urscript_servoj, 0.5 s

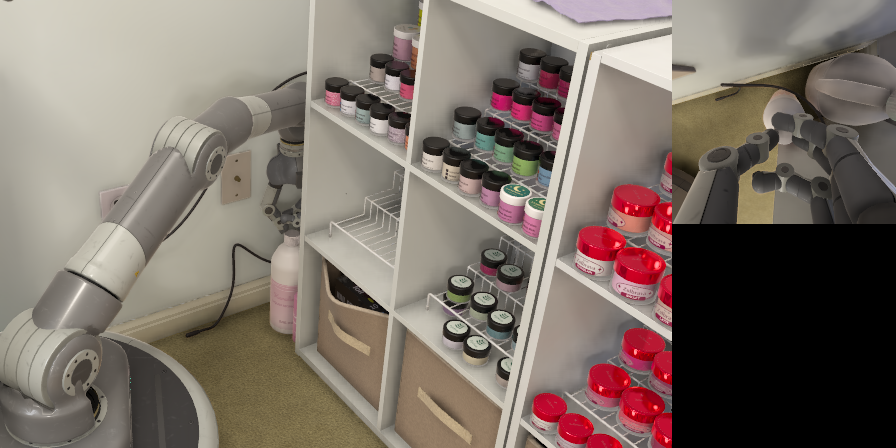R joints -48 55 8 49 -33 90 24, 521 570 272, 1 1 -100, 100 6 1, 16, tips 0 -19 176, 30 -6 165, 0 21 178, -30 -23 136. Torso joints 33. Camera 202 -1035 1247, 22 83 -51, 97 -22 6
servoj([-0.8307, 0.9618, 0.1372, 0.8630, -0.5758, 1.5630, 0.4178])
rq_move(228)
set_thumb([0.000, -0.019, 0.176])
set_index([0.030, -0.006, 0.165])
set_middle([0.000, 0.021, 0.178])
set_ring([-0.030, -0.023, 0.136])
set_torso([0.033])

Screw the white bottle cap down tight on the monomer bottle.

servoj([-0.8606, 0.9750, 0.0691, 0.8682, -0.5168, 1.5517, 0.7662])
rq_move(229)
set_thumb([0.000, -0.018, 0.176])
set_index([0.030, -0.005, 0.166])
set_middle([0.000, 0.021, 0.179])
set_ring([-0.030, -0.023, 0.137])
